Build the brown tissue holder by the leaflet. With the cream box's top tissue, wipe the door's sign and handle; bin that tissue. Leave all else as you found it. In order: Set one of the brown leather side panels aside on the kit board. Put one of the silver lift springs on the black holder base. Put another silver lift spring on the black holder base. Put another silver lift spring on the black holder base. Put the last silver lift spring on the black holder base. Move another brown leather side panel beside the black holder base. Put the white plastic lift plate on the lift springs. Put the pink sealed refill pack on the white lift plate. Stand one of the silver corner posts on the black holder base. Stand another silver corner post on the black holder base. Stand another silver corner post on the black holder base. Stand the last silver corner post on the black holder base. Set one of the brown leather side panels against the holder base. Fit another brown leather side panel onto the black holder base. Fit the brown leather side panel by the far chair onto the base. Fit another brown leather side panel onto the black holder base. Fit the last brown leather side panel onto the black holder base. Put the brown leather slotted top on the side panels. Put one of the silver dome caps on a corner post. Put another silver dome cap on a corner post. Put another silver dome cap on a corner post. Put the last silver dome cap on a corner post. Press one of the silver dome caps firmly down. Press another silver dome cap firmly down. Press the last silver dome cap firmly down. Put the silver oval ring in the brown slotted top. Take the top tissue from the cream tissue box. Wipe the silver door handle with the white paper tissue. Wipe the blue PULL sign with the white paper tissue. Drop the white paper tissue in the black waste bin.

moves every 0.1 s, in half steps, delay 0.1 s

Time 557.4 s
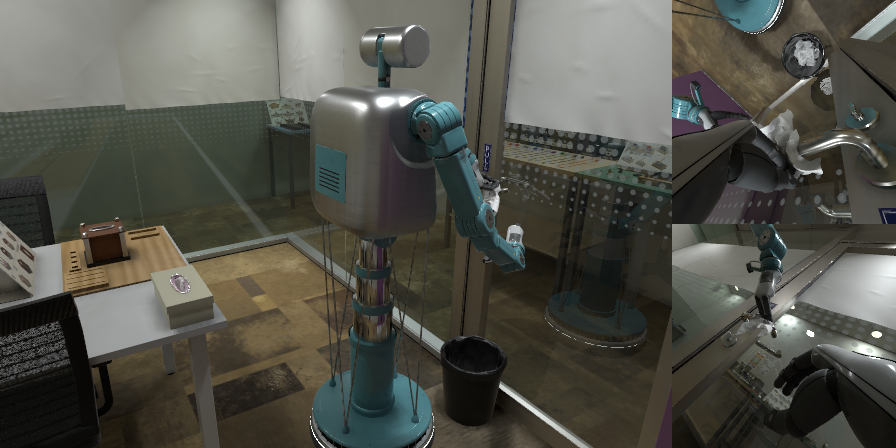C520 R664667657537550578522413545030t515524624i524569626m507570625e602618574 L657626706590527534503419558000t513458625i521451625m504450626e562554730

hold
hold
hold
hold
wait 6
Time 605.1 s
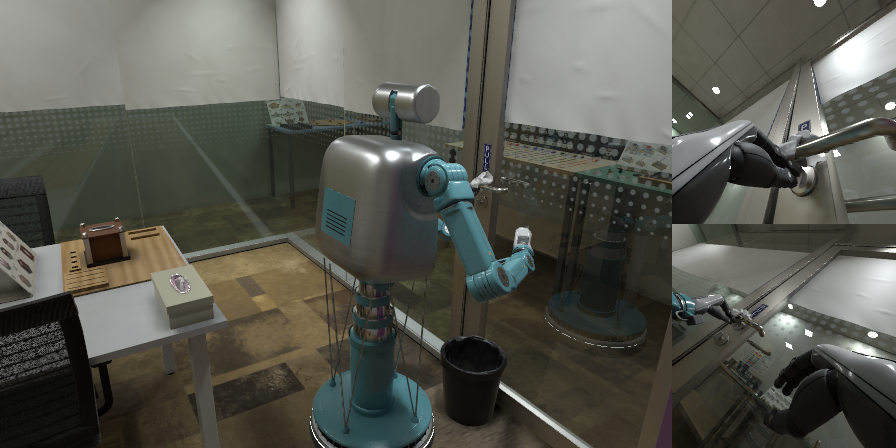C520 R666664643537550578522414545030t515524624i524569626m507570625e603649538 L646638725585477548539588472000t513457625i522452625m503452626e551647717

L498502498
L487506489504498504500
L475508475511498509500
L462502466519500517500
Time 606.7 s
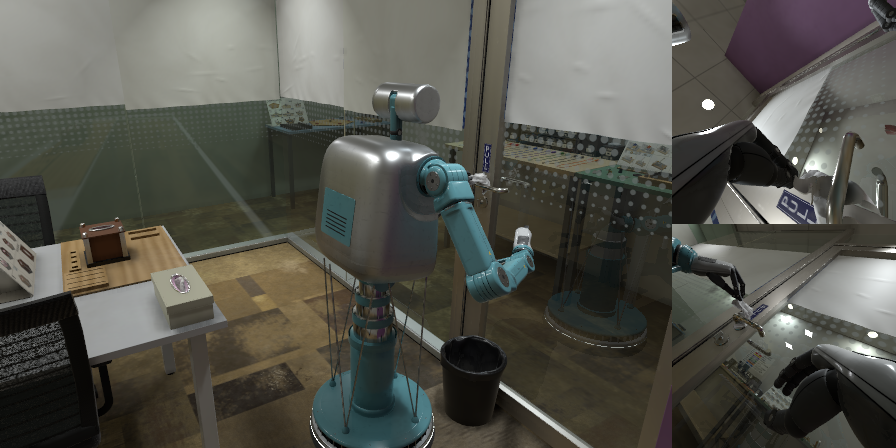C520 R666664643537550578522414545030t515524624i524569626m507570625e603649538 L634621714594488532486571569000t512457625i521453624m503451626e523622749

L502470502553504521500t504485495i499507497m501506497
L508476504553504519500t504486496i500506498e485440523
L512480505555504515500t504487496i500505498e493446518
L514482507557506513500t505486496i500506498
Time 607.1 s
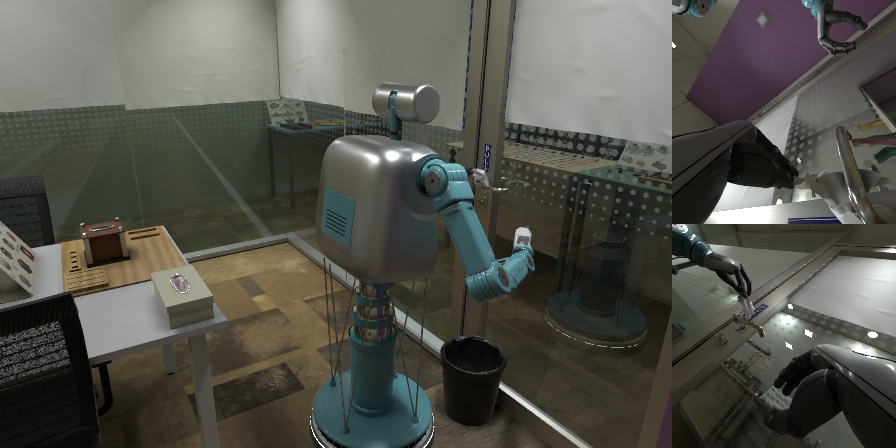C520 R666664643537550578522414545030t515524624i524569626m507570625e603649538 L635615714596489525480536591000t512457625i521454624m503451627e520610753

L517482509557508513500t504489497i499503499m501505498
L517482509555508515500t504488496i499504498m501505497
L517484509555506513500t504489497
L517484509555506513500t504487496m501506497
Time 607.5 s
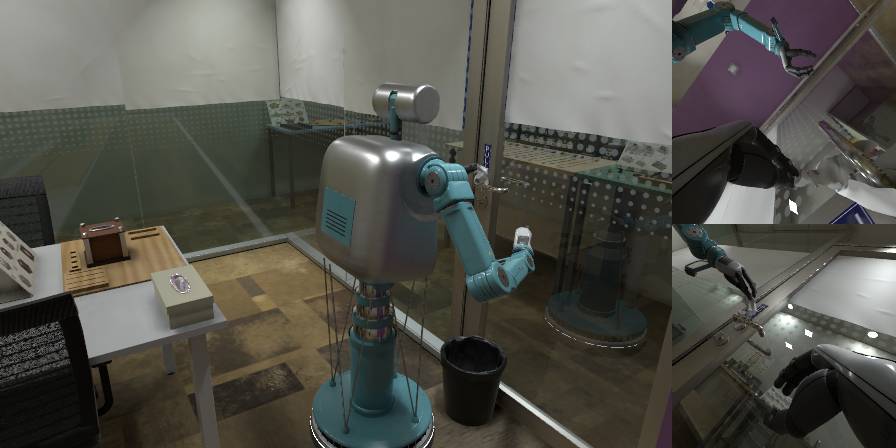C520 R666664643538550578522414545030t515524624i524569626m507570625e603649538 L638612715598490517483499599000t512457625i521453624m503450627e520602755

L518482507555506513500t504489497
L519484509555506513500
L521490511557506513500t504487496
L525504517557506511500t504486496i499506498
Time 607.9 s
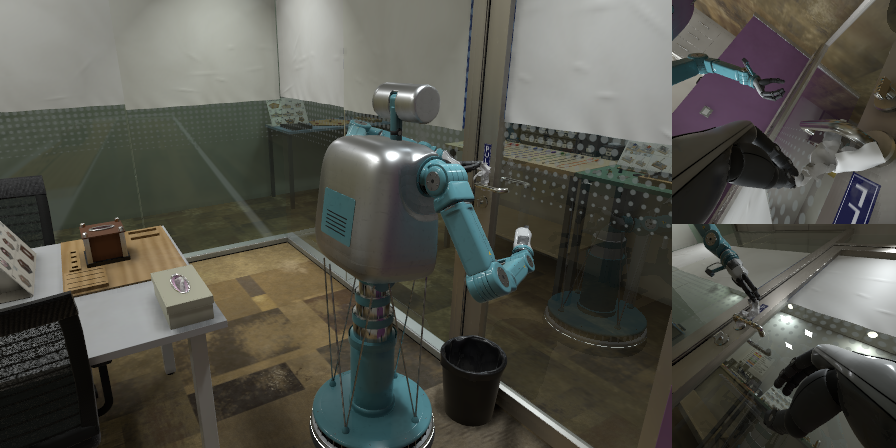C520 R666664643538550578522414545030t515524624i524569626m507570625e603649538 L642609717599494508490454588000t512457625i521453624m503450627e528576755

L529520522553508509500t504485495i499507497m501507496
L533536524544508506500t504486496i499506498
L533542524536506502500t504488496i499505498m501507497
L531536520524504501500t504489497i499504498m501506497
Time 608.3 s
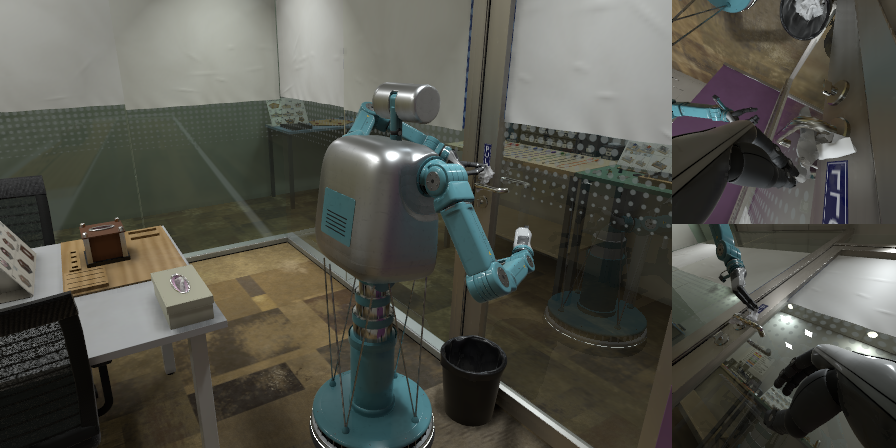C520 R666664643538550578522414545030t515524624i524569626m507570625e603649538 L649616722600496501497427568000t512457625i521453625m503450627e538565750

L529520518512502501500t504490497
L527510515t504489497
L523506511
L512502507500500500500t504490497i499504499
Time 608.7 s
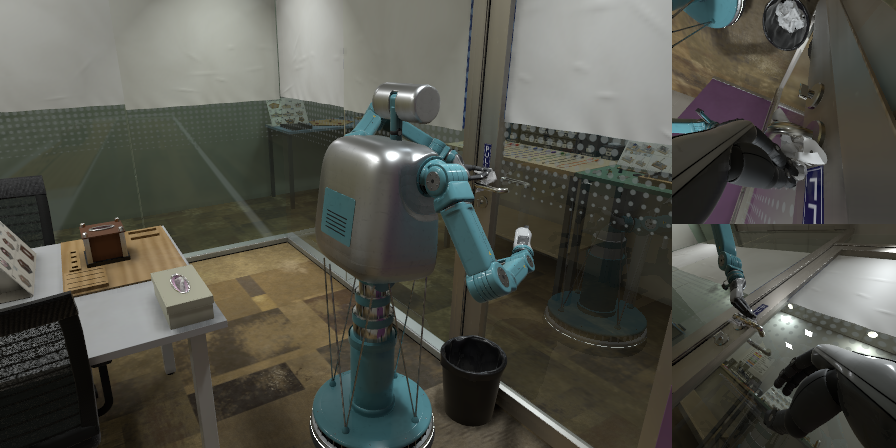C520 R666664643537550578522414545030t515524624i524569626m507570625e603649538 L654619725600496499498423564000t512457625i521453624m504450627e543565748

hold
L500500500
hold
hold
hold
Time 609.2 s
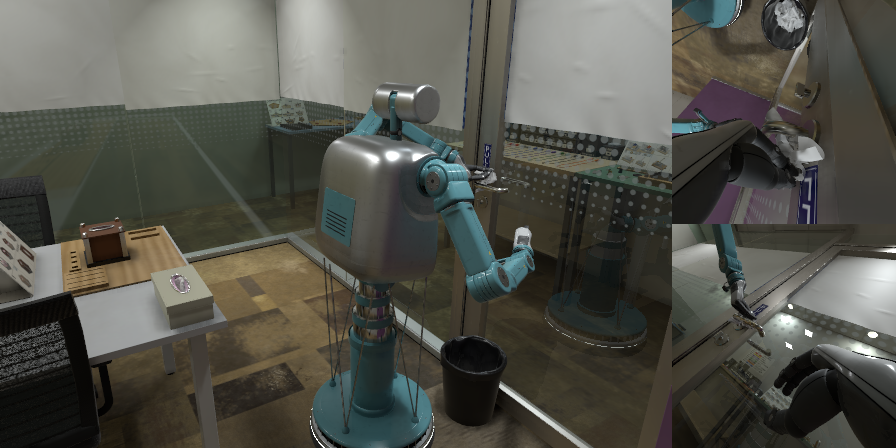C520 R666664643537550578522414545030t515524624i524569626m507570625e603649538 L655619726600496499498423564000t512457625i521453625m504450627e545565747

hold
L504496502
L506494504
Lt504489497i499505498
Lt504488497m501507497
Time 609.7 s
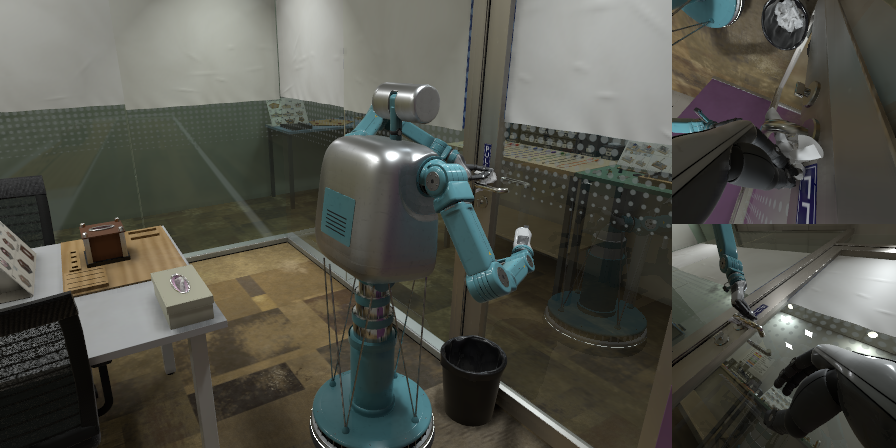C520 R666664643538550578522414545030t515524624i524569626m507570625e603649538 L656619726600496499498423564000t512457625i521453625m504450627e545565747

Lt504486496i499506498
Lt505485495i499508497m501508496
L504498506t505483494i499509496
L497498518
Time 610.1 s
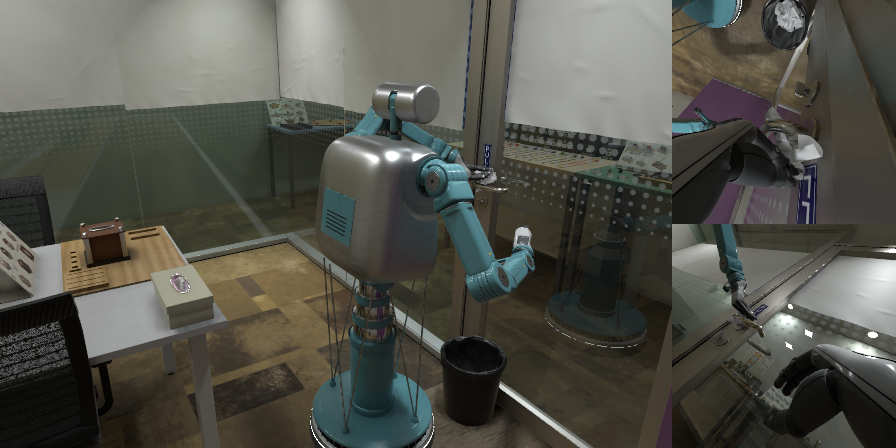C520 R666664643538550578522414545030t515524624i524569626m507570625e603649538 L656619726600496499498423564000t512456625i521452625m504449627e545565747

L488498535m501509496
L482500545
L481502549e478502509
L477502555e474500509
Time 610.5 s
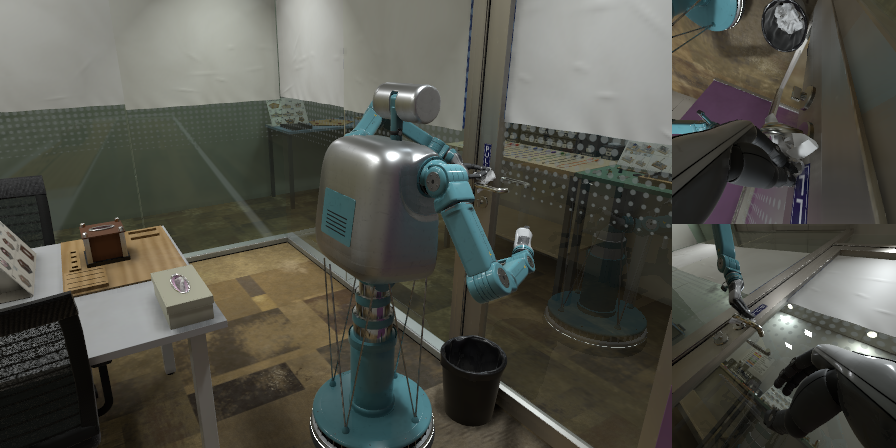C520 R666664643537550578522414545030t515524624i524569626m507570625e603649537 L652618732600496498498424564000t513455625i522450625m505449628e542564748

L486500541e482498505
L503500510e500500500
L517500485e512504497
L526500467
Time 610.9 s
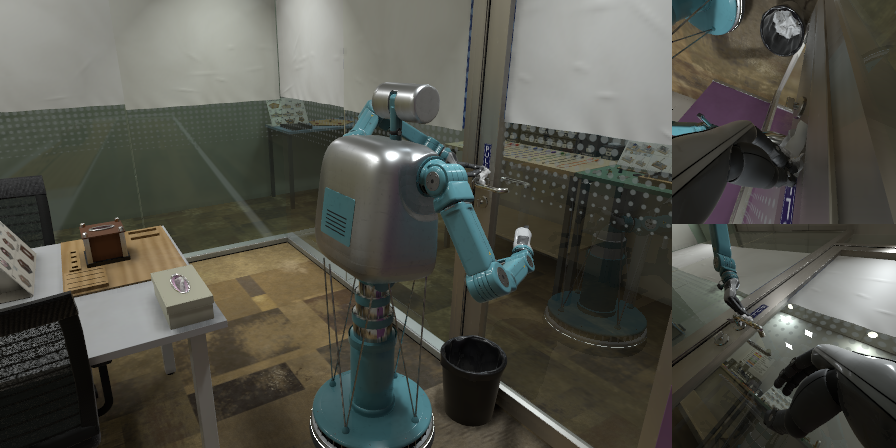C520 R665664644537550578521414545030t515524624i524569626m507570625e603649538 L650618736600497499498424564000t513455625i522451625m505449628e540564748

L534498454
L541498444
L528500464t504485495i498509496m500508495
L510498497t504483494i498509496m500509495
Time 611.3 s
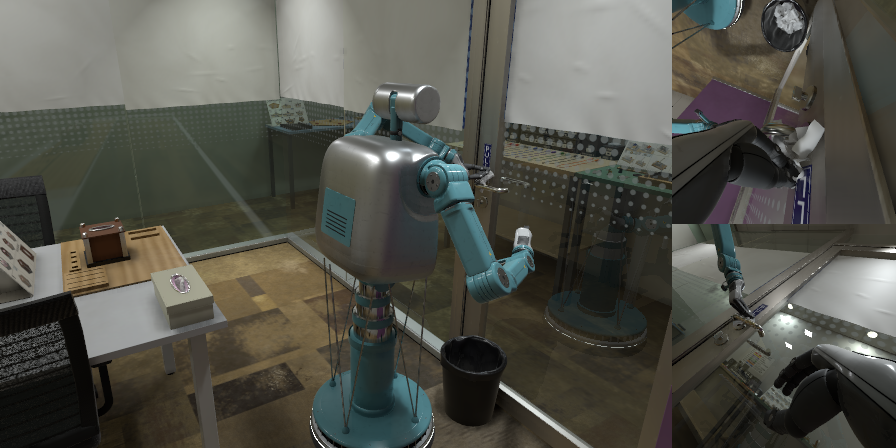C520 R666664643538550578522414545030t515524624i524569626m507570625e603649537 L655619726600497499498423564000t512456625i521453624m505449628e545565747

L493498524
L484498541
L481500547
L479500549
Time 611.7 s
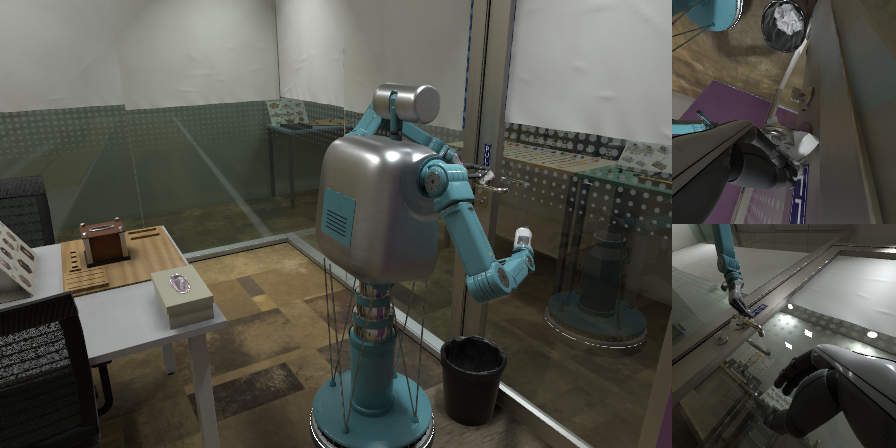C520 R666664643538550578522414545030t515524624i524569626m507570625e603649537 L653618731600497498498423564000t511455625i520452625m504448628e543564747

L484502539
L499500512
L515500485
L524500467
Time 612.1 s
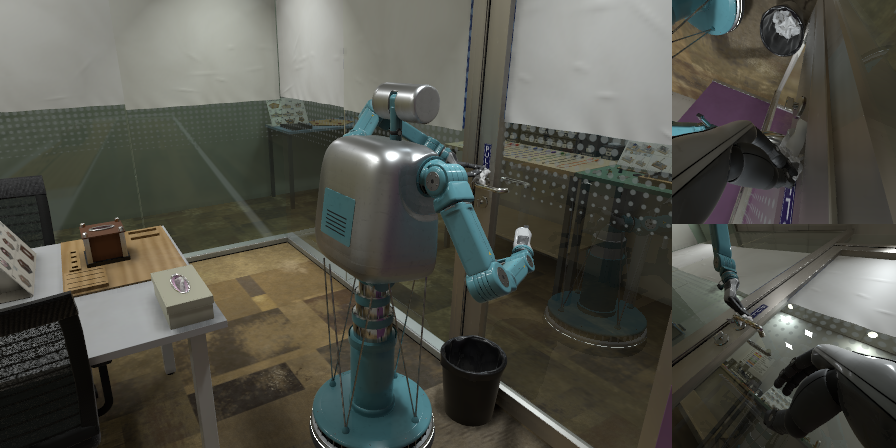C520 R665664644537550578521414545030t515524624i524569626m507570625e603649538 L650619736600497499498423564000t511456625i520453625m504448628e540563748

L532496454
L530500458
L524500469
L508500498
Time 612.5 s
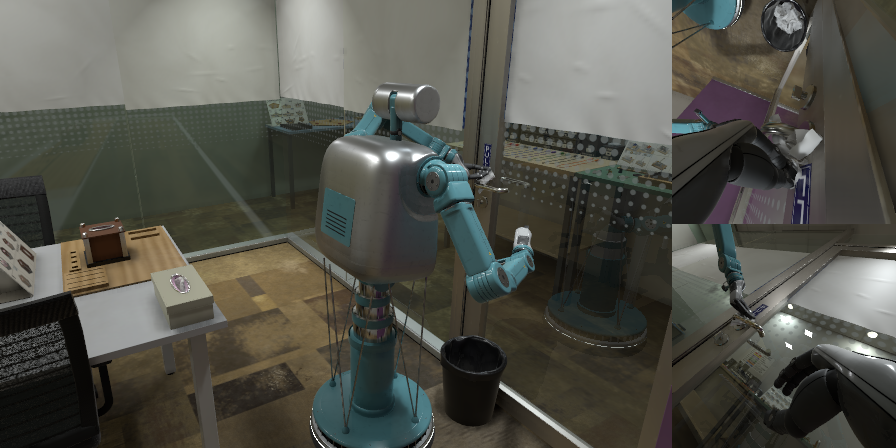C520 R666664643538550578522414545030t515524624i524569626m507570625e603649538 L655618727600496499498423564000t510456625i520455624m504448628e544564747

L493500524
L484500541
L479502549e474500509
L473506560
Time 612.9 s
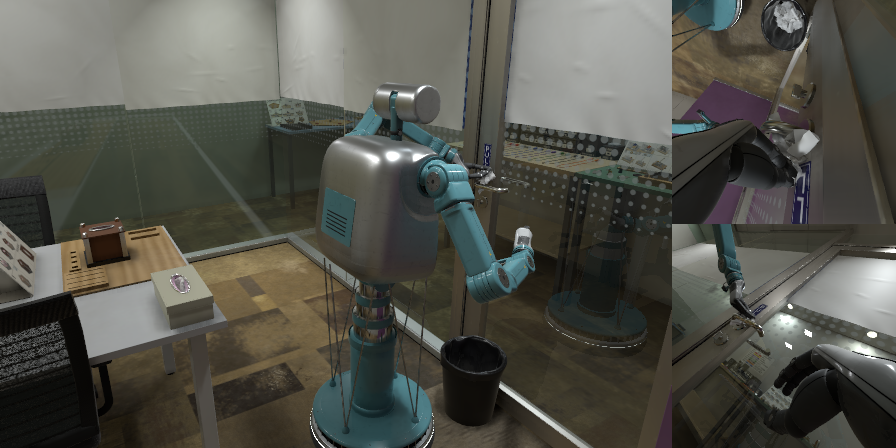C520 R666664643538550578522413545030t515524624i524569626m507570625e603649537 L654618729600496497499424564000t510455624i520451625m504447628e544563747

L480500545
L501500512
L515500483
L524498467
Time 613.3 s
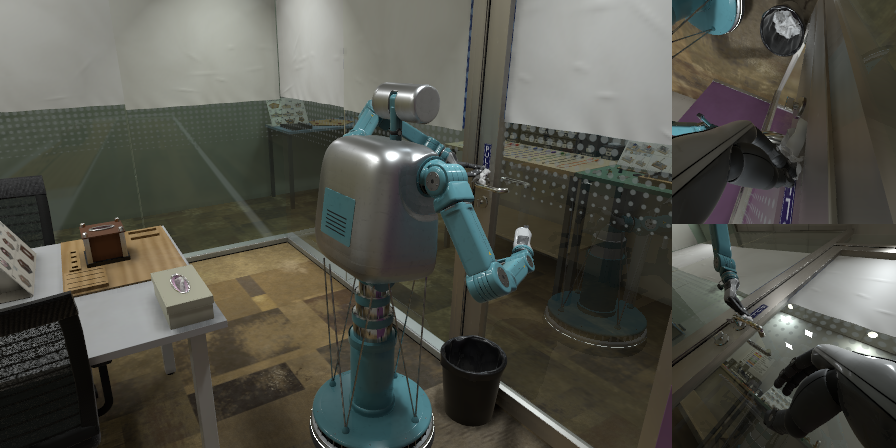C520 R665664644537550578521414545030t515524624i524569626m507570625e603649538 L650619735600497500498423564000t510455625i520454624m504448628e540564748

L532496456
L528500460
L526500467
L517500481
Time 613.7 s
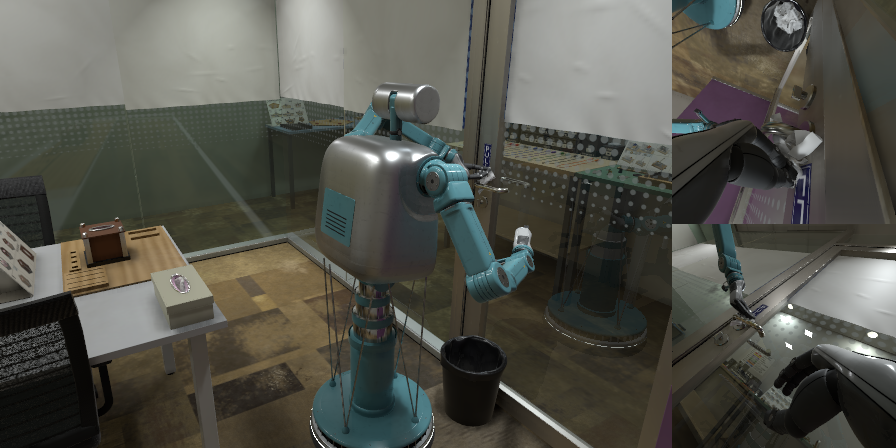C520 R665664643538550578522414545030t515524624i524569626m507570625e603649538 L655618726600497499498424564000t510455624i520454624m504448628e545564747

hold
L506500502
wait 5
Rt504502500i500504500
Rt528513498i501523500m500513504
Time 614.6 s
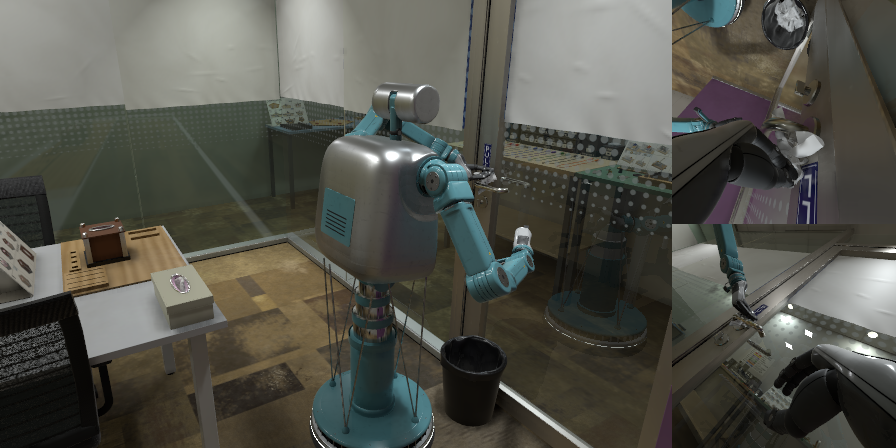C520 R665664643538550578522414545030t515524624i524570626m507570625e603649538 L656618725600496499498423564000t510455624i520454624m504448628e546565747

Rt547534485i502546492m500539503
Rt547552469i502563475m498569487
Rt522560457i501548475m497565476
Rt496549462i500523484m498542476
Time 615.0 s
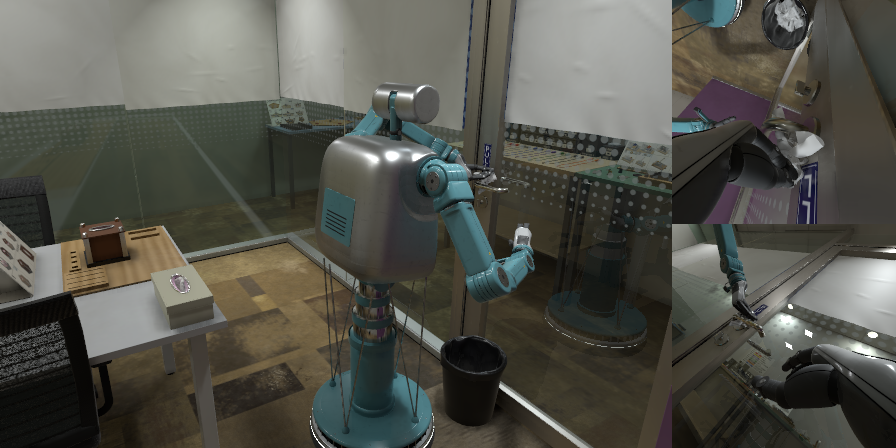C520 R665664643538550578522414545044t562553612i526615619m507609628e603649538 L656618725600496499498423564000t510455624i520454624m504448628e546565747

Rt486531476i500509492m499517486
Rt490513490i500502498m500504496
Rt496498505i501494506m500477516
Rt493488514i502484514m500419517
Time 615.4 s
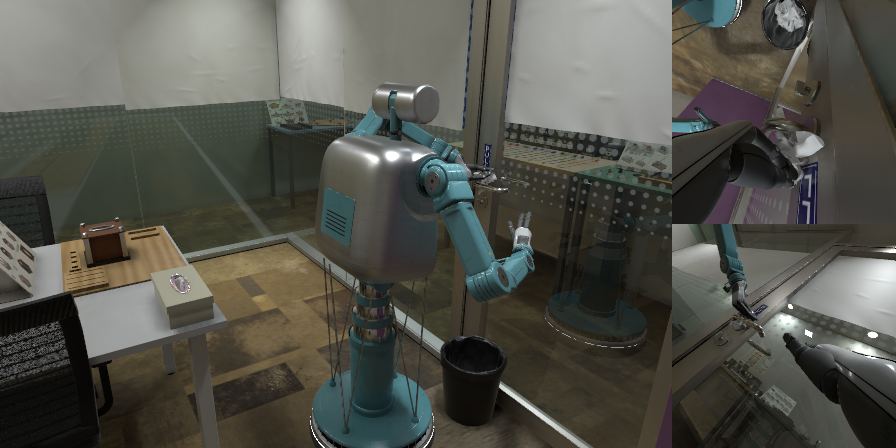C520 R665664643537550578522414545027t559603574i526640601m505650605e603649538 L656618725600496499498423564000t510455624i520454624m504448628e546565747

Rt485482518i503480515m501394478
Rt477481514i502478513m501419442
Rt481487508i500484508
Rt489494502i500490504
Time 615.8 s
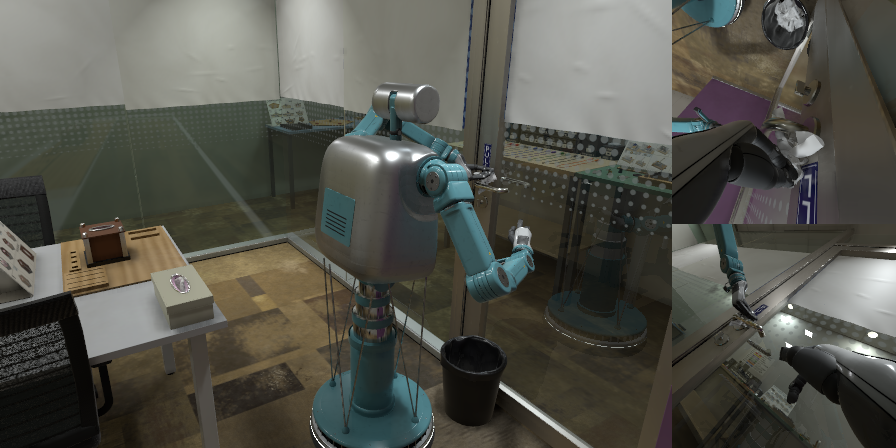C520 R665664643538550578522414545000t544586593i529619617m505543592e603649538 L656618725600496499498423564000t510455624i520454624m504448628e546565747

Rt497497499m500501492
Rt499498500
R494490508498500494500 L498494500498498500500
R481472525491498482500t500498501 L486484497496498500500
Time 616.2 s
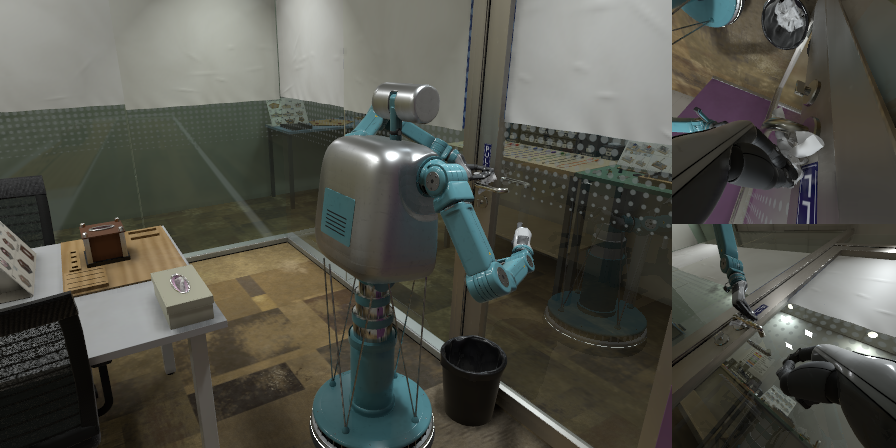C520 R665664643538550578522414545000t533580594i529610621m506540564e603649538 L656618725600496499498423564000t510455624i520454624m504448628e546565747

R466450542482496471500t500499500 L478466497488494499500t506486496i500506498
R457434554478496461500 L482450505478490499500t506490498i500504499m500509496
R451426561476496455500 L491440513472488500500t505492498i500503499m500508496
R451424563473496453500 L493438516472488500500
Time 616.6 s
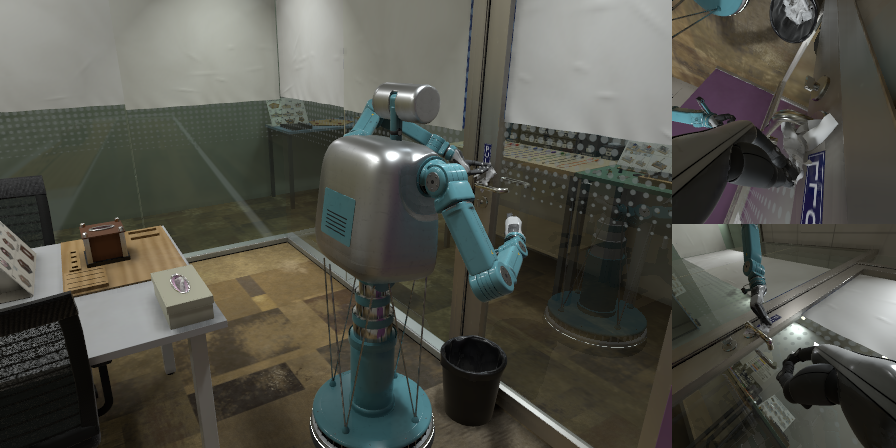C520 R658653653548550572500418557000t533578595i529610621m506540564e608648540 L653610726600496505494431572000t510455625i521454624m504448628e539560747

R451424563473496453500 L493438516472488500500
R449424563474494455500 L493438516472488500500e474480497
R453426565474494455500 L495440516472488500500e478486499
R458430566474494455500 L495444514474488499500e480484497
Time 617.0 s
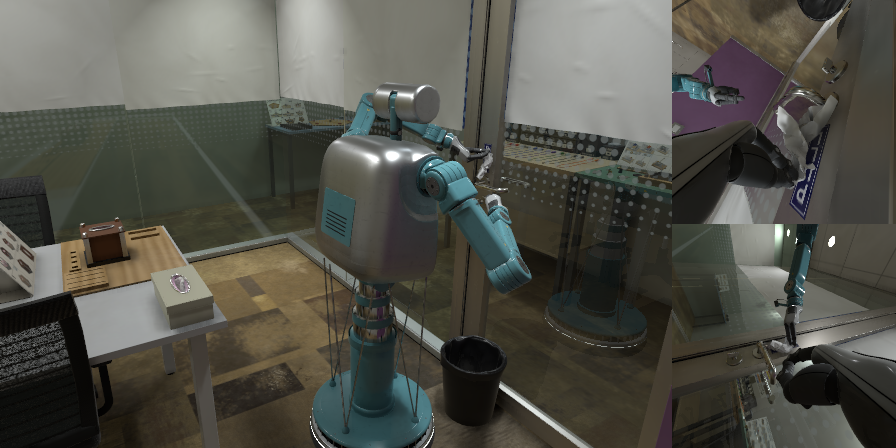C520 R650638665561546565476432570000t533578594i529610621m506541564e621644545 L651599729599498514487446583000t510455625i521454624m504448628e535556746

R466434574474496455500 L495460510482492499500e486484495
R481442583474496455500 L496482504490496499500
R499450594476494459500
R513458599478494463500
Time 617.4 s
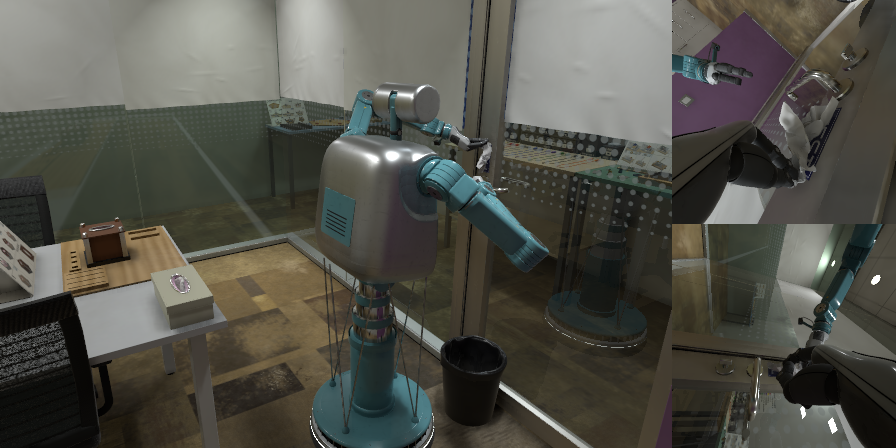C520 R643623683574534558454463580000t533578594i529610621m506541564e641634572 L650590732598500520482458589000t511455625i521454624m504448628e532553746

R519464597478496465500
R521468597480496465500
R521472587482496469500
R518476571485498475500
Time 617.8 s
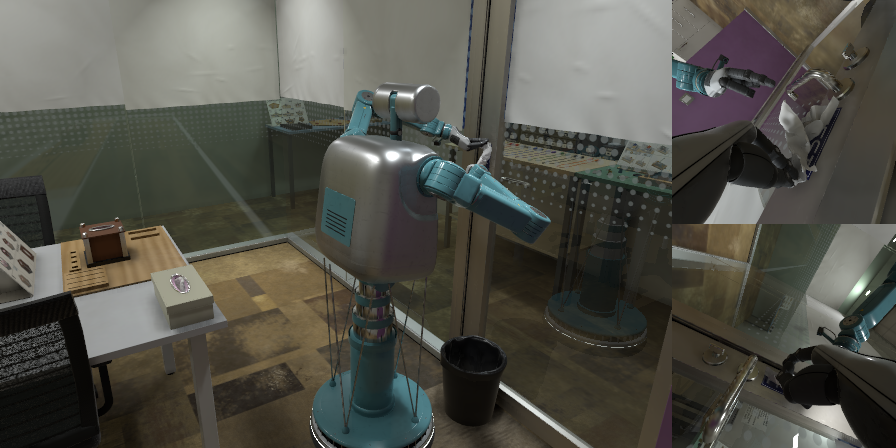C520 R648615703580522556445489583000t533578594i529610621m506540564e647621593 L650590732598500520482458589000t511455625i521454624m504448628e532553746

R511484545491498484500
R505492522
hold
hold
